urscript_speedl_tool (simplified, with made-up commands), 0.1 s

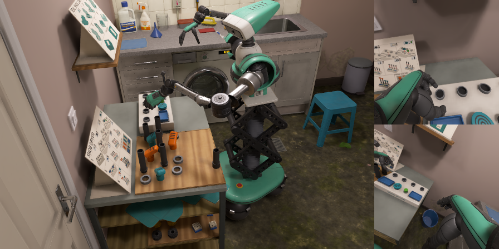R -25 759 1990, 1 98 -20, -100 -1 -10, 96, tips 15 -12 123, 21 106 124, 4 106 125, -13 107 122, -28 104 102. L -260 952 1539, -17 88 44, 94 0 35, 31, tips 15 -15 125, 15 -78 125, 6 -43 75, -10 -41 66, -21 -39 60. Base. Camera 1118, -3 58 81, 100 6 0

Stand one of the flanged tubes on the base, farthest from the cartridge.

right: speedl(in_tool([0.000, 0.000, 0.000, 0.00, 0.00, 0.00]), a=5)
right: rq_move(0)
right: set_thumb([0.000, 0.000, 0.000])
right: set_index([0.000, 0.000, 0.000])
right: set_middle([0.000, 0.000, 0.000])
right: set_ring([0.000, 0.000, 0.000])
right: set_little([0.000, 0.000, 0.000])
left: speedl(in_tool([-0.177, -0.107, -0.128, 0.09, 0.00, -0.16]), a=5)
left: rq_move(173)
left: set_thumb([0.000, 0.000, 0.000])
left: set_index([0.000, 0.000, 0.000])
left: set_middle([0.000, 0.000, 0.000])
left: set_ring([0.000, 0.000, 0.000])
left: set_little([0.000, 0.000, 0.000])
set_base([0.000, 0.000, 0.00])
